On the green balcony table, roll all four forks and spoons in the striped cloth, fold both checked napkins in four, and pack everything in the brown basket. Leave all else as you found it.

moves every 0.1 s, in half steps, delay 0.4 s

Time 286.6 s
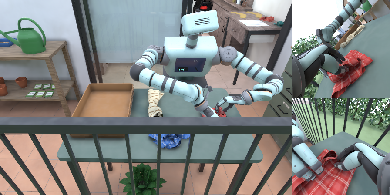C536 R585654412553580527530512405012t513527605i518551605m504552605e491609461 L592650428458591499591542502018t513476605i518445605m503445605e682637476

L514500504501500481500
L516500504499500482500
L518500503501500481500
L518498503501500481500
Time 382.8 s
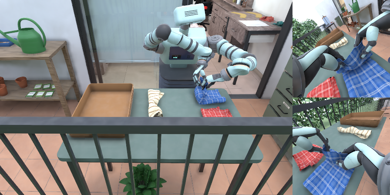C536 R583641477534562429406518471000t513537602i517547605m504544603e527579519 L583638462483595525598517503000t510458601i517453605m503451606e654621507

R516506504503494501500 L519510505498500508500
R512506505503496501500 L516510504500500507500
R512508505503496501500 L514512504500500507500
R512508505503496501500 L514512504498498508500
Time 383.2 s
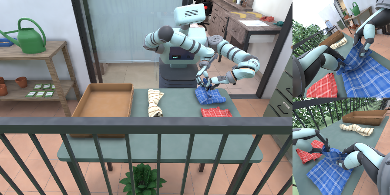C536 R588644478536563431407517467000t513537602i517547605m504544603e531581519 L589642463475594523597525503000t510458601i517453605m503451606e661626510

R511508503503496501500 L514510504498498508500
R509510504503496501500 L513512506498500508500
R509510504502496499500 L510514506498500508500
R509508504500496500500 L509514504498500508500
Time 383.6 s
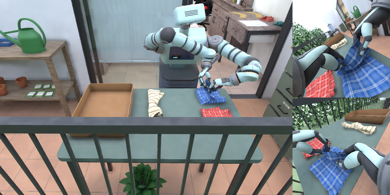C536 R592646479538565434408518465000t513537602i517547605m504544603e533583519 L592645463469593522595531503000t510458601i517453605m503451606e664630513

R509510504501496502500 L511512503498500508500e500528507
R507510505503496501500e502522492 L509512504499500505500e497530506
R502506503 L505508504499500503500
R499500503
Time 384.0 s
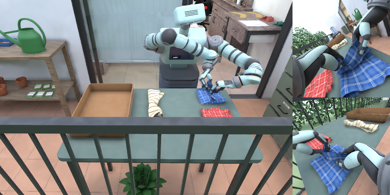C536 R594649479539566436409518463000t513537602i517547605m504544603e534585518 L595648464464591521593536503000t510458601i517453605m503451606e667633515

hold
hold
hold
hold
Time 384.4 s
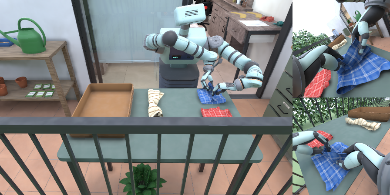C536 R596652479540567438410518461000t513537602i517547605m504544603e535587517 L597651464460589520591541502000t510458601i517453605m503451606e668638517

L498496501
L497496499
hold
hold
hold
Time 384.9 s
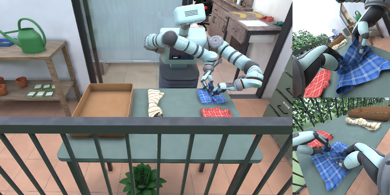C536 R596652479540567438410518461000t513537602i517547605m504544603e535587517 L597651464460589520591540502000t510458601i517453605m503451606e667638517

R501496502 L500498504500500493500
R504498502 L502498503501500486500
R504498502 L504498502499500482500
R504498502500498500500i499481491 L502496503499500482500
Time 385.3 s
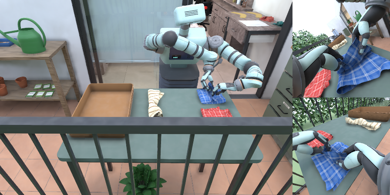C536 R596652479540567438410518461000t513537602i517547605m504544603e535587517 L597651464460589520591540502000t510458601i517453605m503451606e667638516

R504498502t502517492i499485494m500496499 L502496503500500484500t505485492i499515493m501509495
R504496502502496499500t500503499i500495498m500502501 L504496502498500485500t504500500i500506498m501504498
R502496503503496498500t500492502i501503500m500507502 L504496502498500485500t504513503i501497500m501498499
R500496504503496498500t500492502 L501494502498500485500i503498500m501500499
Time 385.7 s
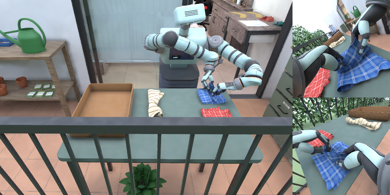C536 R597652479541567438410518460000t513537602i517547605m504544603e536588517 L598651464471594520596529503000t510458601i517453605m503451606e667634515

R500496504503496498500t499486502i501508501m500510501 L499494503499500487500t505519503i501492500m501495499
R503494505503496498500t500494501i500503501m500503500 L499492503499500487500t502508501i501496500m500498500
R503494505502496499500t500492500i500506500m500506500 L502494503498500485500t500508500i500493500m500493500
R500494504502496499500t500498500i500501500m500501500 L502494503498500485500t499502500i500498500m500497500
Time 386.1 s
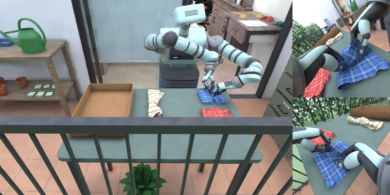C536 R598652479543568441411519458004t513532604i518549605m504549605e535588517 L600651464482597519598518502003t512467603i517452605m503451605e666630514

R500494504503496498500t500494500i500507500m500507500 L502494503499500487500t499506500i500494500m500493500
R501496506503496498500t500498500i500502500m500502500 L501494502499500487500t499502500i500497500m500497500
R503496505502494499500t500494500i500507500m500507500 L501496502498498485500t500506500i500493500m500493500
R503494505502494499500t500498500i500501500m500501500 L502496503498500485500t500502500i500498500m500498500
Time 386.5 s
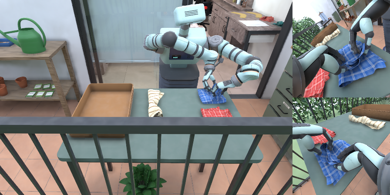C536 R599651480545569443413521456019t513523604i518555605m504555605e534588517 L601651464493598518600507502019t513477604i518445605m503445605e665627513

R503494505503496498500t500493500i500506500m500506500 L505494504499500487500t500507500i500493500m500493500
R505494504503496498500t500494500i500505500m500505500 L504494502499500487500t500503500i500498500m500498500
R506494503502494499500i500505500m500505500 L508494502499500491500t500505500i500495500m500495500
R509494504503490501500 L511496503t500502500i500498500m500498500
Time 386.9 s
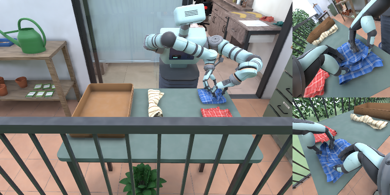C536 R600651481548570447415523453029t513519605i518560605m504560605e533588516 L602650464503598517600496503030t513482604i518439605m503439605e664624512

R514496504504490502500 L514496504t500503500i500497500m500497500
R515496503504490502500 L517496502
R517496502504490500500 L520496502t500502500
R517496502504490500500 L520496502t500502500i500499500m500499500
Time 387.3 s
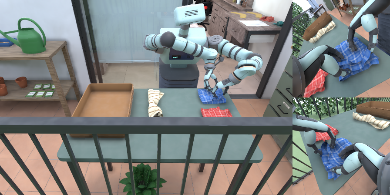C536 R602651482551571451417524449039t512513605i518565605m503565605e532588516 L604650464510598517599490503039t512486604i518435605m503435605e664622512

R515494503503490501500 L520496502
R514494504504490502500 L520496502i500499500m500499500
R509496504504490502500 L517496502
R506494503503488501500 L517496502
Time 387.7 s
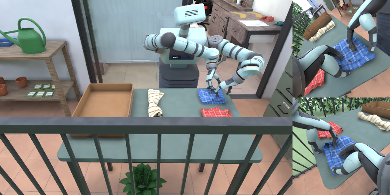C536 R606651482554573457421525444040t512513605i518565605m503566605e533589516 L609650464509598517599490503042t512488604i518433605m503433605e667622514

R502490503504490502500 L514490501
R499484505503490505500 L513484499
R498474508501490506500 L513476499
R498468508501490506500 L512468497
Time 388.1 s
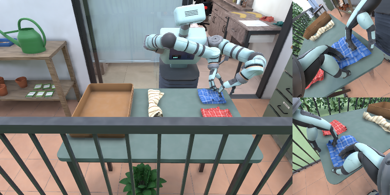C536 R609650482556575464426526438040t512513605i518565605m503566605e533590516 L613650464509598517599490503044t512489604i518433605m503432605e669621515

R496462509501490506500 L511462496
R493458508501490506500 L511456496
R493454508501490506500 L510454494
R493454508500490504500 L510454494
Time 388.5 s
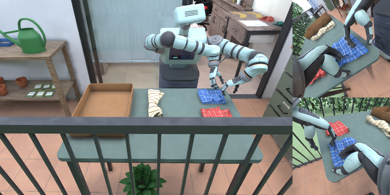C536 R609646484555578470429523433040t512513605i518565605m503566605e532586516 L617645463509598517599490503044t512489604i518433605m503432605e669619515

R494470506501494502500 L505470497
R496488505
hold
hold
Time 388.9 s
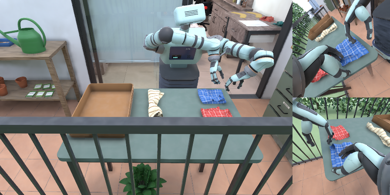C536 R608637485553581474434521428040t512513605i518565605m503566605e529580519 L619636461509598517599490503044t512489604i518433605m503432605e668613514

B501500500
B509505500
B521512500
B531518500
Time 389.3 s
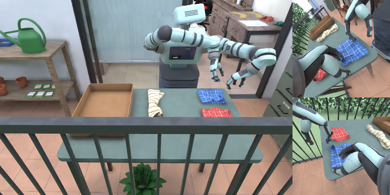C536 R608636485553581475434521428040t512513605i518565605m503566605e528580519 L620635461509598517599490503044t512489604i518433605m503432605e667613514

B533520500
B526516500
L497488511 B513507500
hold
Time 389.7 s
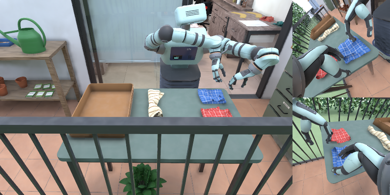C536 R612635478554581475434521428040t512513605i518565605m503566605e533580510 L623635453510598517599490503044t512489604i518433605m503432605e671613506

hold
hold
R504506491
hold
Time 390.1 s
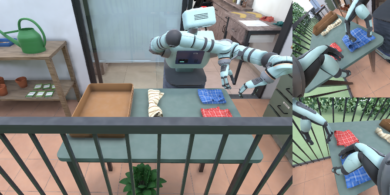C536 R617636469553581476434521428040t512513605i518565605m503566605e536580503 L629636444509598518599490503044t512489604i518433605m503432605e676612499

hold
hold
hold
hold
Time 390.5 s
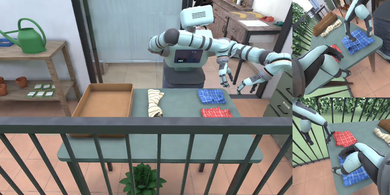C536 R616636469553581475434521428040t512513605i518565605m503566605e537580503 L628636445509598518599490503044t512489604i518433605m503432605e675613499

R469492495505506504500t500499500i500501500m500501500
R439486487509512508500t500498500i500502500m500502500
R428482486509516508500
R427482489508516509500t500498500i500502500m500502500
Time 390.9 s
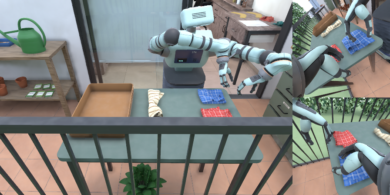C536 R616635470553581475434521428040t512513605i518565605m503566605e536580503 L627635446509598517599490503044t512489604i518433605m503432605e675612499

R429484488509516511500
R430488487511516512500t500498500i500502500m500502500
R430488487510514510500m500501500
R430488487510514510500t500498500i500502500m500502500
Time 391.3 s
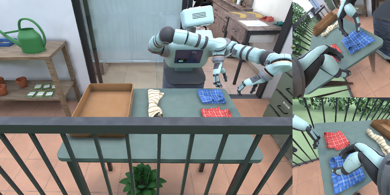C536 R601633467546586475426521437043t512511605i518567605m503567605e527576504 L627635446509598517599490503044t512489604i518433605m503432605e675613499

R430490487510516510500m500501500
R430492487509516511500t500498500i500502500m500502500
R430494487509514511500m500501500
R429494488510514510500t500498500i500502500m500502500
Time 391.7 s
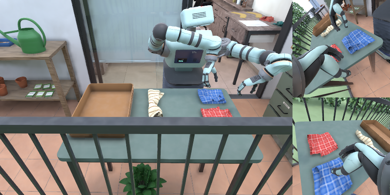C536 R586631464536591478417520447047t512510605i518569605m503569605e519572505 L628635446509598517599490503044t512489604i518433605m503432605e675613499

R426496487509514508500
R423498487508514509500t500498500i500502500m500502500
R420498486508514509500 L498496504
R418498485508514509500t500498500i500502500m500502500
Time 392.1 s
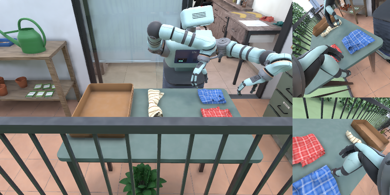C536 R570630461527595482411517459050t512508605i518571605m503571605e512570507 L628635446509598517599490503044t512489604i518433605m503432605e675613499

R414502483508512509500m500502500
R412502484508512509500t501497500i500502500m500503500
R415502484508514509500m500502500
R418504485508514509500t500497500i500503500m500502500
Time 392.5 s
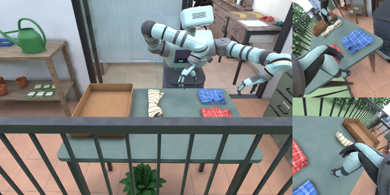C536 R554630458520597485406514468054t512506605i518573606m503572605e506570508 L627635446509598517599490503044t512489604i518433605m503432605e675613499

R423504487508512509500t500498500
R429504488508512509500t500498500i500502500m500502500
R434506490508512509500t500498500m500502500
R441506490508514509500t500497500i500502500m500503500
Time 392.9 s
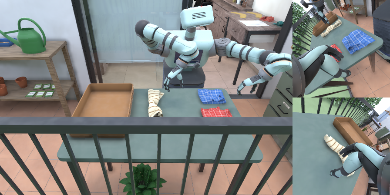C536 R533632453511599490402509480059t513504605i518575606m503575605e496570511 L627635446509598517599490503044t512489604i518433605m503432605e675613499

R455506494508514509500t500498500m500502500
R466508497507512508500
R471512498505506504500
R477516500
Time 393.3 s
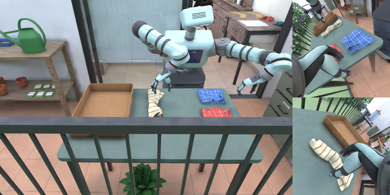C536 R518634451504600496401503490064t513501605i518577606m503577605e493571511 L627635446509598517599490503044t512489604i518433605m503432605e675613499

R482520501
R485524502
R488528503
R492528502
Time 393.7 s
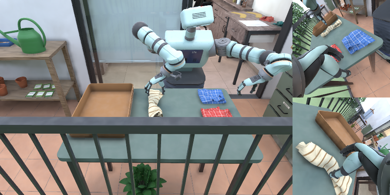C536 R511637450500600500400500495066t513500605i518578606m503579605e493573510 L627635446509598517599490503044t512489604i518433605m503432605e675613499

R497518502
hold
hold
hold
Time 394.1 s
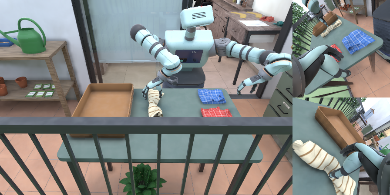C536 R509644450500600500400500495066t513500605i518578606m503579605e491576509 L627635446509598517599490503044t512489604i518433605m503432605e675613499

R499512503
R499526503e502524483
R499530503500502500500e500526484
R499528503e499524487
R499526503t500504500i499498500m500498500
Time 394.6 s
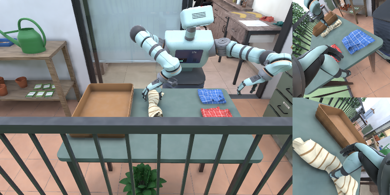C536 R509645449500600500400500495066t513500605i518578606m503579605e490577508 L627635446509598517599490503044t512489604i518433605m503432605e675612499

R499520503t500501500i500499500m500499500
R499514503t500505500i500497500m500498500
R499508503t500499500i500501500m501500500
Ri500501500m500501500
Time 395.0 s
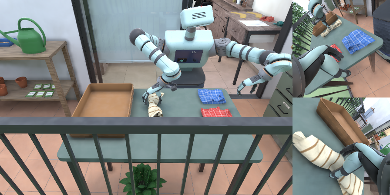C536 R509652450500600500400500496066t513500605i518578606m503579605e490581506 L627635446509598517599490503044t512489604i518433605m503432605e675613499

Rm500501500
Rt500502500i500498500m500498500
Rt500503500i500499500m500498500
Rt500509500i500495500m500497500
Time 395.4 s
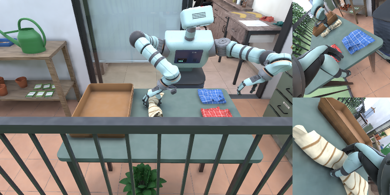C536 R509655450500600500400500496062t513503605i518577606m504577605e489583505 L627635446509598517599490503044t512489604i518433605m503432605e675613499

Rt500501500i500501500m500499500
Rt500506500i500496500m500497500
Rt500499500i500499500
Rt500502500m500499500
Rt500509499i500495500m500496500
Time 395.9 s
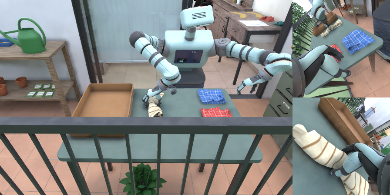C536 R509655450500600500400500496054t513508605i518574606m504574605e489582505 L627635446509598517599490503044t512489604i518433605m503432605e675613499

Rt500502500i500496500m500496500
hold
Rt500503500i500498500m500498500
Rt500501500m500498500
Rt500503500i500498500
Rt500509499i500493499m500495499
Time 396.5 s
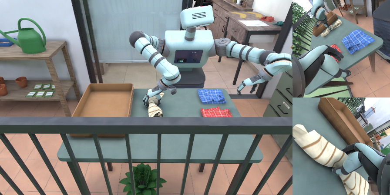C536 R509655450500600500400500496045t513512605i518569606m504569605e489582505 L627635446509598517599490503044t512489604i518433605m503432605e675613499

Rt500502500i500495500m500495500
Rt500503500i500497500m500498500
Rt500508499i500495500m500497500
Rt500502500i500497500m500496500
Rt500504499i500496499m500498499
Rt501510498i500492498m500496499
